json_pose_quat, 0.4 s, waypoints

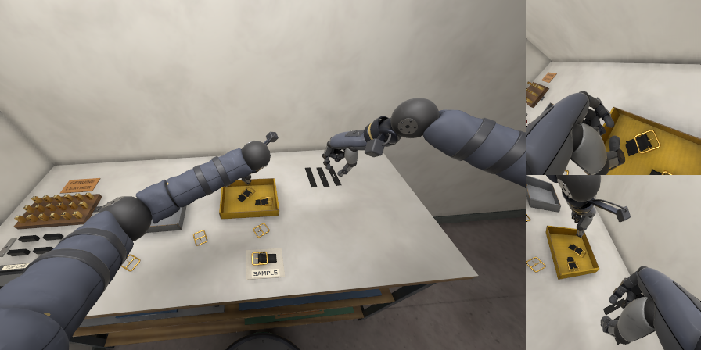R 539 -201 222, 0 0 -100, 71 70 0, 12, tips 15 28 124, 16 66 125, 6 44 74, -10 40 66, -22 39 60. L 608 77 100, 11 -9 -99, -58 -82 0, 6, tips 17 -32 107, 18 -62 108, 6 -43 74, -10 -40 66, -22 -39 59. Base. Head 0 46. Camera 131 -1 620, 69 0 -72, 0 -100 0
{"right": {"position": [0.539, -0.201, 0.222], "rotation": [0.001, -0.387, -0.922, 0.000], "gripper": 0.012, "thumb": [0.015, 0.028, 0.124], "index": [0.016, 0.066, 0.125], "middle": [0.006, 0.044, 0.074], "ring": [-0.010, 0.040, 0.066], "little": [-0.022, 0.039, 0.060]}, "left": {"position": [0.608, 0.077, 0.100], "rotation": [0.024, 0.951, -0.301, 0.067], "gripper": 0.006, "thumb": [0.017, -0.032, 0.107], "index": [0.018, -0.062, 0.108], "middle": [0.006, -0.043, 0.074], "ring": [-0.010, -0.040, 0.066], "little": [-0.022, -0.039, 0.059]}, "base": [0.000, 0.000, 0.000], "head": [0.001, 0.804]}

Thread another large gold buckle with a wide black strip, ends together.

{"right": {"position": [0.579, -0.200, 0.205], "rotation": [0.017, -0.467, -0.884, -0.002], "index": [0.015, 0.066, 0.125]}, "left": {"position": [0.585, 0.098, 0.107], "rotation": [0.053, 0.871, -0.481, 0.083], "gripper": 0.027, "thumb": [0.016, -0.018, 0.106], "index": [0.017, -0.076, 0.107], "little": [-0.022, -0.040, 0.059]}, "head": [0.001, 0.798]}
